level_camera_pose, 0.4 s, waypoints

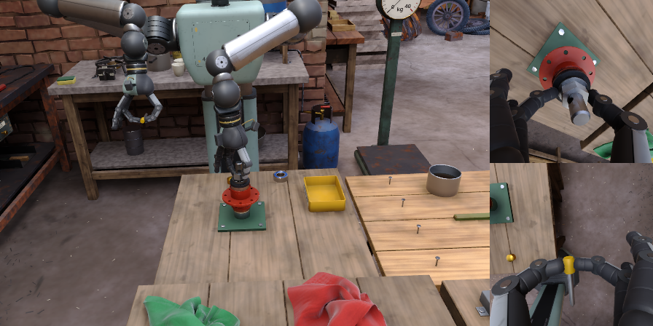R -339 503 1222, 0 96 -28, -100 0 0, 8, tips 0 -16 129, 23 78 145, 0 9 130, -23 78 145. L -48 611 1076, 9 99 -11, 58 -14 -80, 36, tips 0 28 144, 23 -82 143, 0 -25 146, -23 -82 143. Base. Camera 1544, -2 47 88, 100 5 0
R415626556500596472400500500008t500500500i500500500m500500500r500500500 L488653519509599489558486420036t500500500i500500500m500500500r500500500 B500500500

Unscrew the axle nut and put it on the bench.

R415626556500596472400500500000t500509496i500501500m500486491r500501500 L486655521516596479557473422068t500513500i500481487m500482501r500481487
